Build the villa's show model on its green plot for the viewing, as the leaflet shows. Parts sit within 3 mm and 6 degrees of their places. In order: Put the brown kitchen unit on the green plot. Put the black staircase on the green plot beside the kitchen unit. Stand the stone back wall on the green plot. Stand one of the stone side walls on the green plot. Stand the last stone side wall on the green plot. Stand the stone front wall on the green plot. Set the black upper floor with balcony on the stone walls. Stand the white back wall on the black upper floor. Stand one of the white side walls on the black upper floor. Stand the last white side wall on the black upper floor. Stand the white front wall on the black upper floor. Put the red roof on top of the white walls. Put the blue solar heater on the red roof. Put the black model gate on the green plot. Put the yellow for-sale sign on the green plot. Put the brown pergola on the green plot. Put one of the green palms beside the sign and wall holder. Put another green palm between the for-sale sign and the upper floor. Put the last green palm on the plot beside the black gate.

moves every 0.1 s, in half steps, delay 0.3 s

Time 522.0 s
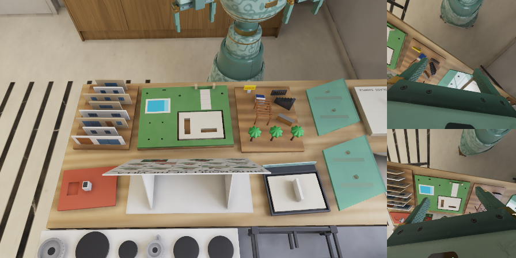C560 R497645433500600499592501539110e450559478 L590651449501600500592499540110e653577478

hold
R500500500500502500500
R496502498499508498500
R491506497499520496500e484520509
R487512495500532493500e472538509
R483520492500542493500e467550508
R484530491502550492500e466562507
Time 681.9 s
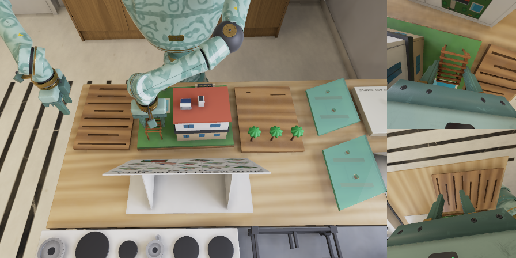C560 R389679374500600499488501599038e351606433 L461704371501600500400501496057e522633405

hold
L501500502500500500515
hold
hold
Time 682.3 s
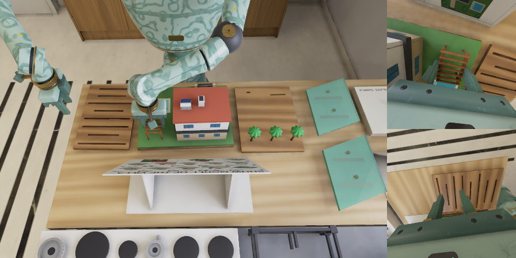C560 R389679374500600499488501599038e351606433 L461705371501600500400501496057e522634405

L500498500
L500494500
L500484500
L501466502
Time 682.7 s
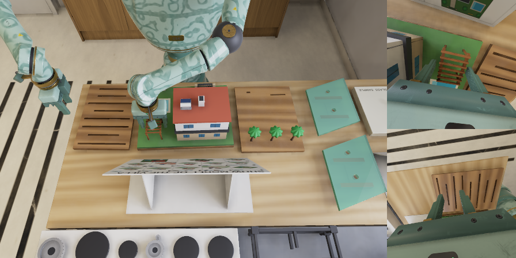C560 R389679374500600499488501599038e351606433 L461705371501600500400501496072e522634405

L503442501
L504422499
L508406497
L517400493
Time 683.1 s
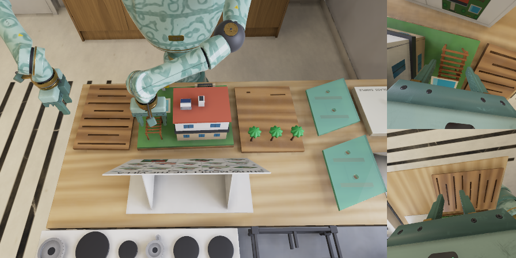C560 R389679374500600499488501599038e351606433 L461697370501600499400501496072e524630403

L530402487502502499500
L544414479502502499486
L560434474
L576452465
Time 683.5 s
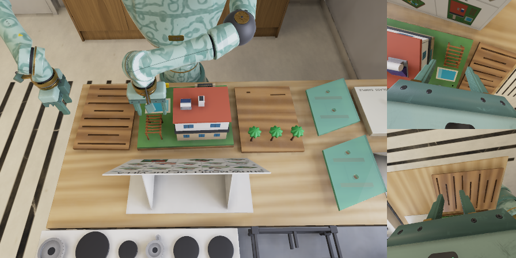C560 R389679374500600499488501599038e351606434 L465676369501600499400501496072e530617398

L588476462e565490499
L593496463
L598504466
L601504474500502500500
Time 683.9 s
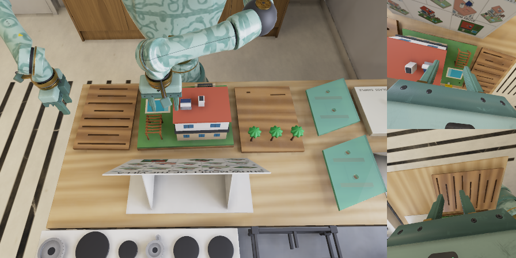C560 R389679374500600499488501599038e351606434 L481665361501600500400501496058e543611397

L601504484
L605506491
L605506501
L605506508
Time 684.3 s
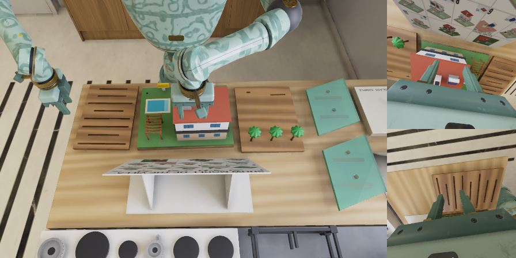C560 R389679374500600499488501599038e351606434 L503666355500600500400500497058e560610400

L602506515
L602512517502502499500
L597526518
L589544517
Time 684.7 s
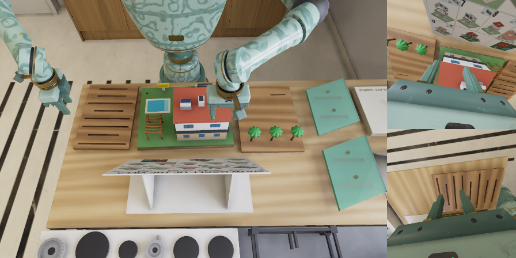C560 R389679374500600499488501599038e351606434 L526668357500600500400500497058e578610407

L573564515
L554576511
L535580508
L518570505
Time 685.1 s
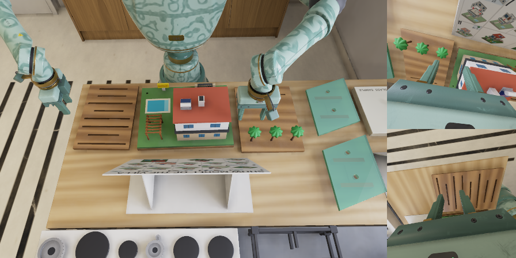C560 R389679374500600499488501599038e351606434 L544675360500600501400500498058e588612414

L507548503499500498500
L501526502
L498510501
hold
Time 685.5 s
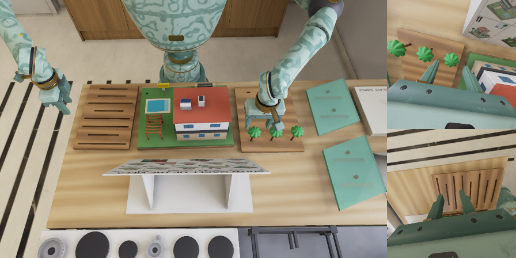C560 R389679374500600499488501599038e351606434 L551692362501600501400501499058e591621419

hold
L500514500
L500532500500498500500
L500538500
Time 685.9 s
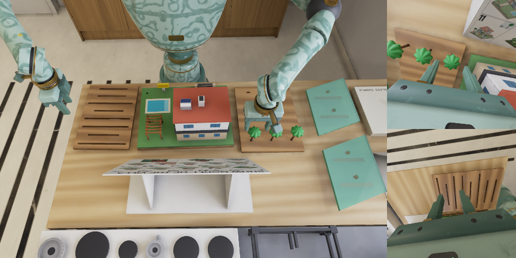C560 R389679374500600499488501599038e351606433 L551694362501600501400501499058e590622419

L500534500
L501522502
L499510503
hold
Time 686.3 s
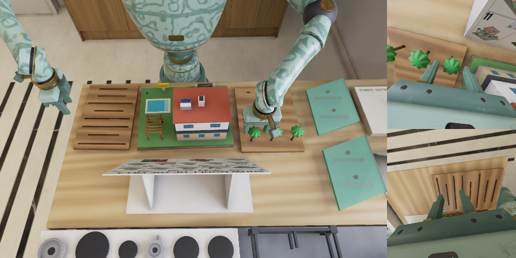C560 R389679374500600499488501599038e351606433 L551702362501600501400501498058e589625418

L500500500
L500500500500500500478
hold
hold
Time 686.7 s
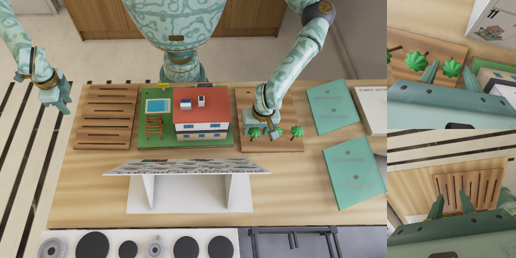C560 R389679374500600499488501599038e351606433 L551703362501600501400501498058e588626418

hold
hold
L500498500500500500495
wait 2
L501488502
L501474504
L500462517
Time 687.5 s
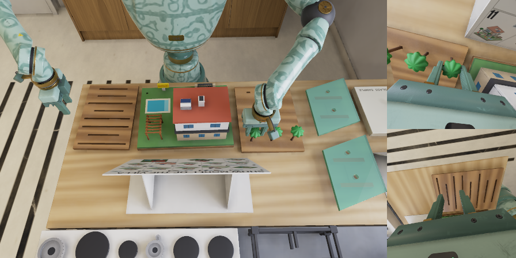C560 R389679374500600499488501599038e351606433 L551703362501600501400501498041e588626418

L498458536
L498462564
L500468588
L497476599
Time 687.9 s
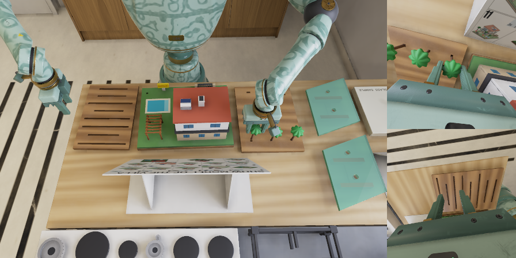C560 R389679374500600499488501599038e351606433 L551698363501600501400501498041e590624419

L495482605
L491484608
L486486604
L471488600
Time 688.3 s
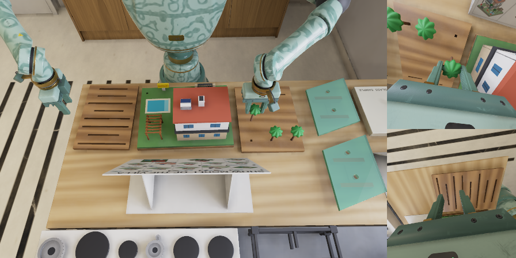C560 R389679374500600499488501599038e351606433 L550690383501600500400501498041e603619432

L455488594
L437486577
L420486560501498502500
L406490540
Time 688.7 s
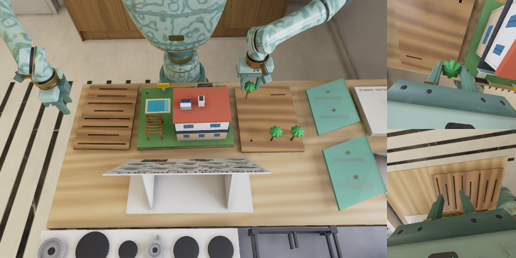C560 R389679374500600499488501599038e351606434 L545687406501600500400501498041e607619438

L398490524
L393490510
L395492499
L394492498
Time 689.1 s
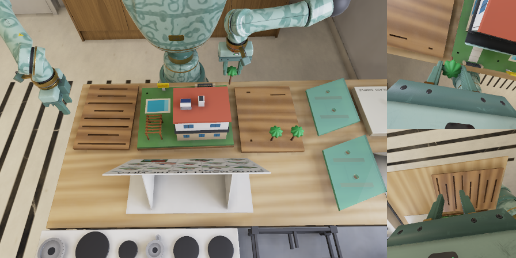C560 R389679374499600499488501599038e351606433 L526684417501600500400501497041e594626424

L394492498e392502438
L394492498e391492447
L396490496e393484457
L396492496e394486469
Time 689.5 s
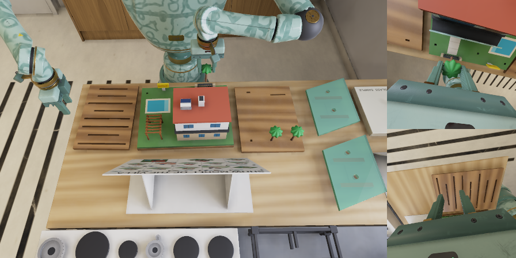C560 R389679374499600499488501599038e351606433 L503683417501600500400501497041e570629408

L396492496501498502500
L394496498
L394504498
L398520497e404496505
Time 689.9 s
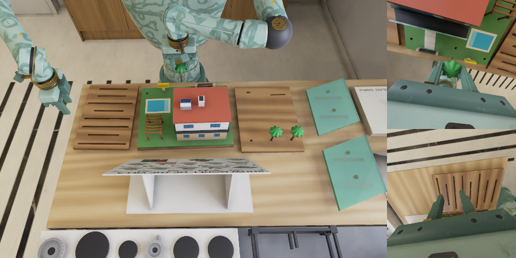C560 R389679374499600499488501599038e351606433 L479681416501600500400501496041e546627401

L410536496
L433550495
L459560497
L480550499
